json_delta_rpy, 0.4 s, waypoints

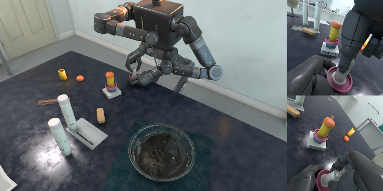R 345 63 91, 0 0 -100, 69 -72 0, 20, tips 14 29 124, 24 62 125, 6 65 125, -10 43 56, -22 42 51. L 346 65 19, 2 -79 -61, -100 0 -3, 50, tips 14 -12 124, 24 -79 125, 7 -75 125, -10 -43 56, -22 -42 51. Base. Camera 1103 758 765, -59 -48 -65, -64 77 1

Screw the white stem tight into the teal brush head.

{"right": {"position": {"x": -0.3, "y": -0.2, "z": -0.9}, "rotation": {"roll": 0.0, "pitch": 0.1, "yaw": 5.5}, "grip": 0.26, "thumb": {"thumb_x": -0.1, "thumb_y": -3.1, "thumb_z": 0.1}, "index": {"index_x": -0.6, "index_y": 2.9, "index_z": 0.0}, "middle": {"middle_x": 0.1, "middle_y": 2.9, "middle_z": 0.2}, "ring": {"ring_x": 0.0, "ring_y": -0.1, "ring_z": 0.1}, "little": {"little_x": 0.7, "little_y": -0.8, "little_z": 0.7}}, "left": {"position": {"x": 0.2, "y": 0.4, "z": 0.8}, "rotation": {"roll": 0.0, "pitch": 0.0, "yaw": 0.1}, "grip": 0.37, "thumb": {"thumb_x": 2.9, "thumb_y": -11.6, "thumb_z": -1.0}, "index": {"index_x": -1.2, "index_y": 7.3, "index_z": -0.5}, "middle": {"middle_x": -0.2, "middle_y": 5.6, "middle_z": -1.6}, "ring": {"ring_x": -0.2, "ring_y": 0.2, "ring_z": 0.1}, "little": {"little_x": 0.5, "little_y": 0.4, "little_z": 0.4}}, "base": {"forward": 0.0, "left": 0.1, "turn_left": 0.0}}
